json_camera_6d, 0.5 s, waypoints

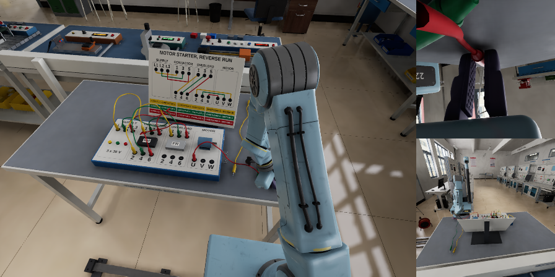R 251 163 731, 48 77 42, 54 -64 55, 11. Base. Head 8 50. Camera 1479, 0 -64 -77
{"arm": {"position": [0.251, 0.163, 0.731], "rotation": [-0.689, 0.035, 0.724, 0.540, -0.641, 0.545], "gripper": 0.011}, "base": [0.000, 0.000, 0.000], "head": [0.140, 0.871]}

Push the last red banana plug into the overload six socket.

{"arm": {"position": [0.194, 0.082, 0.660], "rotation": [-0.838, -0.090, 0.538, 0.447, -0.679, 0.583], "gripper": 0.000}, "base": [0.000, 0.000, 0.000], "head": [0.140, 0.871]}
